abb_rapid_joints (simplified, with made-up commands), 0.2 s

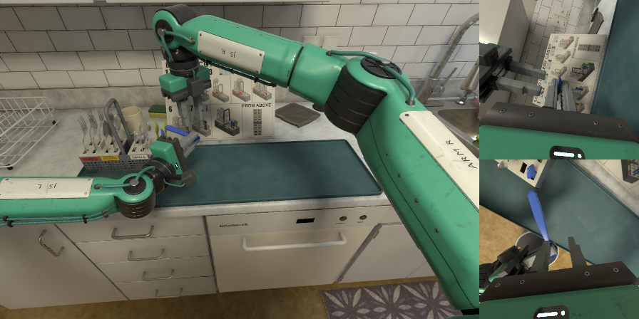R joints 101 -1 -85 60 -83 100 19, 655 91 1143, 1 -1 -100, 68 -73 1, 32. L joints 88 48 -106 127 -23 -54 -157, 620 91 1102, 89 -46 2, -3 -10 -99, 7. Torso joints 648. Base. Head -3 41. Camera 141 -2 1447, 75 -4 -66, -6 -100 0
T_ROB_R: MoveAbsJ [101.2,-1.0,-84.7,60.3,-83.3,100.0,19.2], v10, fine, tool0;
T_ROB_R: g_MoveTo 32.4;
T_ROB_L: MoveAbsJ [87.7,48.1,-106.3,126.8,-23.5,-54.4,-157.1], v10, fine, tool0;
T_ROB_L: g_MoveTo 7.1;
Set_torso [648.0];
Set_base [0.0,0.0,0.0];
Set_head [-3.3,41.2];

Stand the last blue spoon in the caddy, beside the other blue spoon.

T_ROB_R: MoveAbsJ [101.5,4.9,-83.6,66.3,-82.5,100.4,19.1], v200, fine, tool0;
T_ROB_R: g_MoveTo 42.4;
T_ROB_L: MoveAbsJ [83.8,49.5,-102.1,130.1,-21.5,-61.4,-149.3], v150, fine, tool0;
T_ROB_L: g_MoveTo 0.0;
Set_base [0.1,0.0,0.0];
